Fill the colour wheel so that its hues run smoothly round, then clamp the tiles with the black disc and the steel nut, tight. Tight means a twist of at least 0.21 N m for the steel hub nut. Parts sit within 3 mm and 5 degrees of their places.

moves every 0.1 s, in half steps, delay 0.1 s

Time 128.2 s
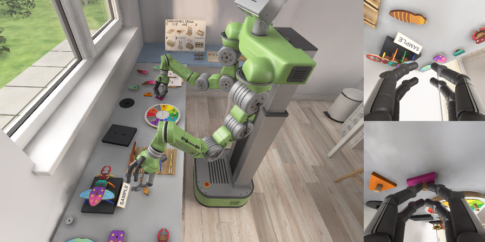C545 R463701521478585452591500459007t518489646i518513646m482507645r482493645e542667515 L460671335450577460562500421025t518521646i518479647m482480647r482520647e540678384

Rt500506498
hold
Rt500505498i500492497m500497499r500503499
R501498498t500504498i500493497m500498499r500502499
hold
Ri500494498m500499500r500501500
R502500499
Rt500505498i500493498m500497499r500503499
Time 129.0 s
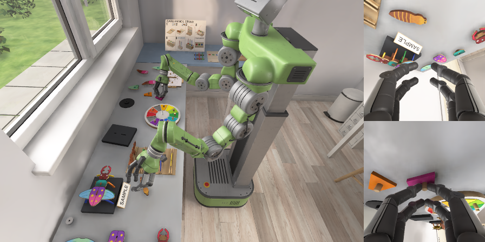C545 R463701521478585452591500458007t518489646i518513646m482507645r482493645e542667515 L460671335450577460562500421025t518521646i518479647m482480647r482520647e540678384

R502496501i500492497
R502482501
R502462499
R501440496500506500500
R499426489500514500500
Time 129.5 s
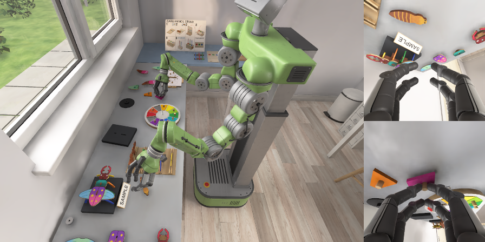C545 R463698521478585452591500458007t518489646i518513646m482507645r482493645e542666516 L460671335450577460562500421025t518521646i518479647m482480647r482520647e540678384

R493436473500530500500
R489454459500548500500
R485476450499560502500
R482492445499564502500
R479498442498566499500
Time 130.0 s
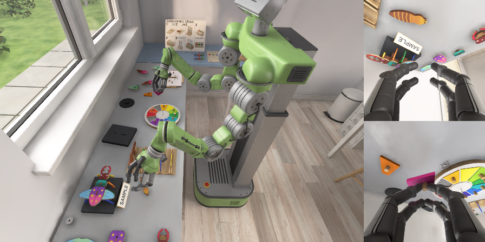C545 R460684514464585462573501432007t518489646i518513646m482507645r482493645e545668511 L460671335450577460562500421025t518521646i518479647m482480647r482520647e540678384

R475498441498566499500t500506498m500496498
R472500438498568501500r500504498
R470500437498568501500
R478498438498566501500
R490498439499566502500
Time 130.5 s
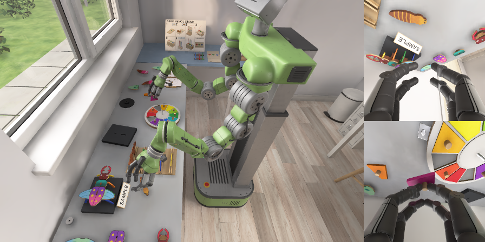C545 R453685498448585489521500402007t518490647i518513646m482506645r482494645e548676501 L460671335450577460562500421025t518521646i518479647m482480647r482520647e540678384

R506500441499566502500t500504498i500493497m500498499r500502499
R518498443498566501500
R522498444498566499500
R520498445498566499500t500505498m500497499r500503499
R512498445500566500500t500507498i500491497m500495498r500505498
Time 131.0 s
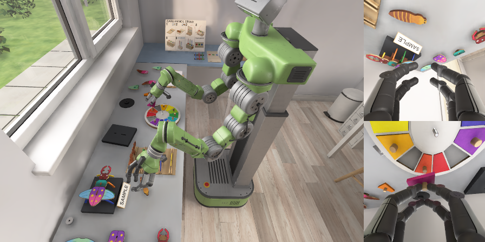C545 R454685484450584520463499407007t518489646i518513646m482507645r482493645e546675491 L460671335450577460562500421025t518521646i518479647m482480647r482520647e540678384

R505500445500566500500t500508497i500490496m500494497r500506497
R497502445500566500500i500489496
R492508448500562500500t500506497i500490496m500495498r500505498
R493528460499548502500i500492497m500497499r500503499
R496546476499532502500t500505498
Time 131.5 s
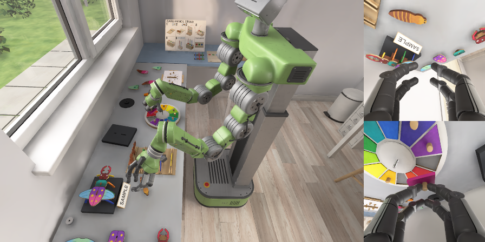C545 R455685469470584545417500444007t518490647i518513646m482506644r482494645e534665477 L460671335450577460562500421025t518521646i518479647m482480647r482520647e540678384

R500550492498516499500
R502538499i500491497
R503520503
hold
hold
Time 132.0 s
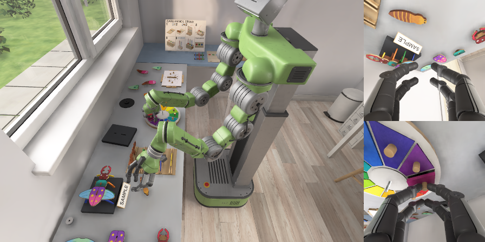C545 R454696466477584548409499457007t518489647i518513646m482506645r482494645e531667474 L460671335450577460562500421025t518521646i518479647m482480647r482520647e540678384

Ri500493497
Rm500497499r500503499
hold
Rt500505498i500493498m500498499r500502499
R501500502
hold
R501498502
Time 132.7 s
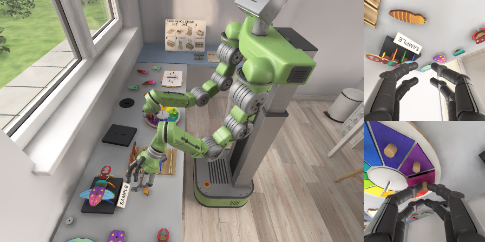C545 R454696466476584548410499457007t518489647i518513647m482507645r482493645e531667474 L460671335450577460562500421025t518521646i518479647m482480647r482520647e540678384

hold
hold
R502500499501498502500
R502502499
R502504499
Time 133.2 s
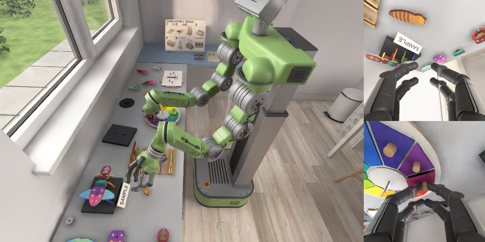C545 R454696466476584548410499457007t518489647i518513647m482507645r482493645e532668474 L460671335450577460562500421025t518521646i518479647m482480647r482520647e540678384

R502504501
R502506501
R501508502t500502499i500497499m500499500r500501500
R501508502t500499500i500499500m500499500r500501500
R501504502i500501500m500501500r500499500
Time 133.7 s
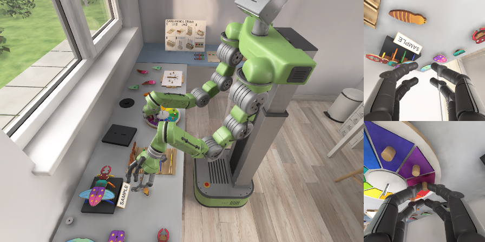C545 R454698466475584548410499456008t518489647i518513647m482507645r482493645e532669474 L460671335450577460562500421025t518521646i518479647m482480647r482520647e540678384

R501502502t500499500i500502500m500502500r500498500
Rt500498500i500503500m500503500r500497500
R502500501t500497500i500503500m500503500r500497500
Rt500493500i500505500m500508501r500492501
Rt500493500m500508501r500492501
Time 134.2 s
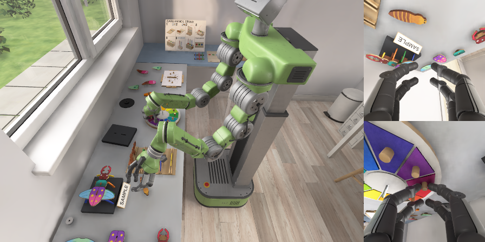C545 R454698466475584549410499456013t518487647i518516647m482509645r482490645e532669475 L460671335450577460562500421025t518521646i518479647m482480647r482520647e540678384

Rt500494500m500507501r500493501
Rt500496500
hold
R501498502m500501500r500499500
R501492502i500501499m500501500r500499500
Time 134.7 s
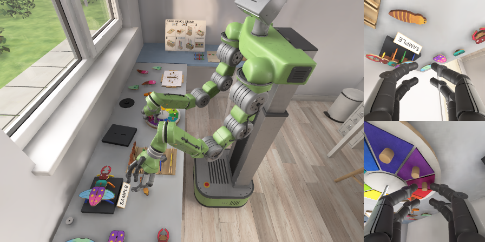C545 R454698466475584548410499456024t518479646i518519647m482518646r482482646e532669474 L460671335450577460562500421025t518521646i518479647m482480647r482520647e540678384

R501478502i500500499
R502462507t500501500i500501500m500502500r500498500
R498444520m500502500r500498500
R494438544500496500500
R486458579500494500500
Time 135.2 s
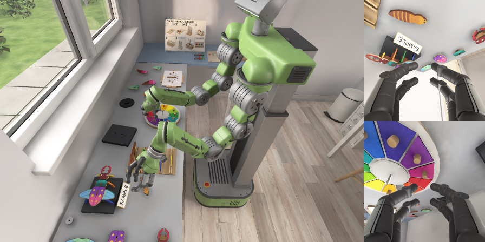C545 R454689468475584548410498456025t518480647i518520647m482520646r482480646e531666475 L460671335450577460562500421025t518521646i518479647m482480647r482520647e540678384

R478482606500492500500e501506546
R476498620501490498500
R475502624500490500500
R475504624500490500500
R476502622500490500500
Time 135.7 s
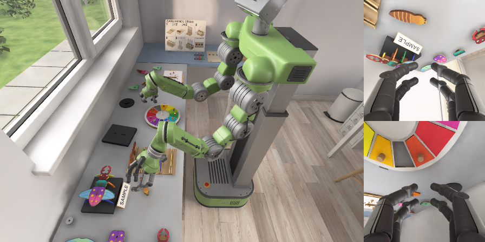C545 R447686497472584545414499449025t518480647i518520647m482520646r482480646e531667486 L460671335450577460562500421025t518521646i518479647m482480647r482520647e540677384

R476504622500490500500
R476504620500490500500
R478502614500490500500
R482502599502492501500
R487502573502494501500
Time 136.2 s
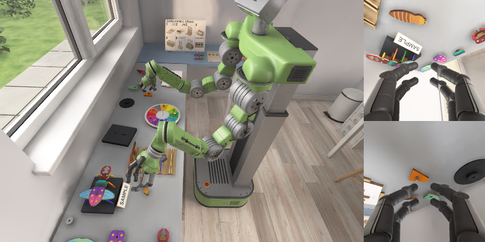C545 R441688527469585542419499441025t518480647i518520647m482520646r482480646e529670499 L460671335450577460562500421025t518521646i518479647m482480647r482520647e540677384

R494500544
R496498520
hold
hold
hold
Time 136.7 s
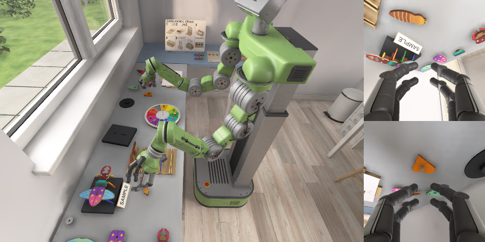C545 R439688536468585542420500440025t518480647i518520647m482520646r482480646e527670503 L460671335450577460562500421025t518521646i518479647m482480647r482520647e540677384

hold
R502500499500498500500
hold
R502498499500500500500
hold
hold
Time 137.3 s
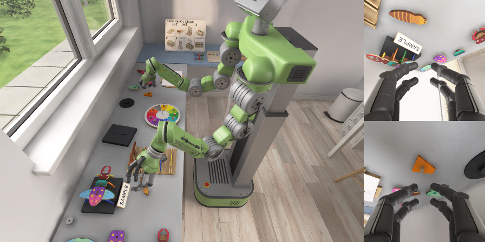C545 R439688535468585542421500439025t518480647i518520647m482520646r482480646e528670503 L460671335450577460562500421025t518521646i518479647m482480647r482520647e540677384

R506516502
R508534502
R508546502
R506544502
R506542502
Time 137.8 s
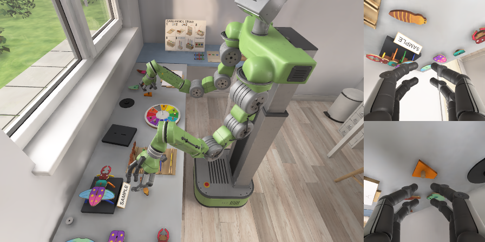C545 R440694536468585542421500439025t518480647i518520647m482520646r482480646e530673503 L460671335450577460562500421025t518521646i518479647m482480647r482520647e540677384

R504532501t500503500i500497500m500498500r500502500
R502520501t500508500i500495500m500492500r500508500
R502508501t500505500i500495500m500490500r500510500
R502502501t500505500i500495500m500495500r500505500
Rt500504500i500495500m500495500r500505500
